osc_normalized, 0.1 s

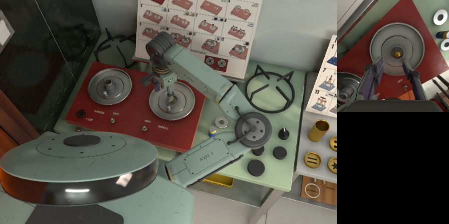R 616 93 891, 0 0 -100, -52 -86 0, 50. Base. Camera 32 -237 1918, 43 24 -87, 41 -91 -5

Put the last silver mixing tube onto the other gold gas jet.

[0.018, -0.146, -0.022, -0.001, -0.004, 0.007, 0.16, 0.000, 0.000, 0.000]
